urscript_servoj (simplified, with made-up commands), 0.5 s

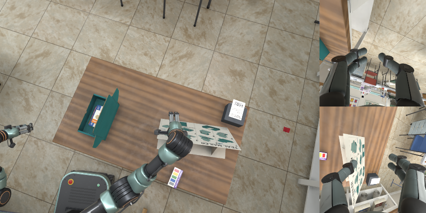R joints 75 51 47 35 -110 -37, 567 -653 391, 41 9 -91, 91 8 42, 73, tips 0 -45 146, 12 44 146, -12 44 147. L joints 5 -3 121 7 -97 -83, 514 184 101, 47 -17 -86, -3 98 -21, 25, tips 0 22 145, 12 -21 146, -12 -20 146. Torso joints 710. Base. Camera 413 -617 1327, 24 3 -97, 11 -99 -1
right: servoj([1.3161, 0.8952, 0.8276, 0.6190, -1.9270, -0.6407])
right: rq_move(108)
right: set_thumb([0.000, -0.045, 0.146])
right: set_index([0.012, 0.044, 0.146])
right: set_middle([-0.012, 0.044, 0.147])
left: servoj([0.0896, -0.0591, 2.1096, 0.1238, -1.6996, -1.4509])
left: rq_move(204)
left: set_thumb([0.000, 0.022, 0.145])
left: set_index([0.012, -0.021, 0.146])
left: set_middle([-0.012, -0.020, 0.146])
set_torso([0.710])
set_base([0.000, 0.000, 0.0000])

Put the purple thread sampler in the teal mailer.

right: servoj([1.1327, 1.0546, 0.7269, 0.6640, -1.9274, -0.9195])
right: set_index([0.012, 0.045, 0.146])
right: set_middle([-0.012, 0.045, 0.147])
left: servoj([0.0903, -0.0586, 2.1084, 0.1237, -1.6993, -1.4506])
left: set_thumb([0.000, 0.021, 0.145])
set_base([0.000, 0.000, -0.0001])
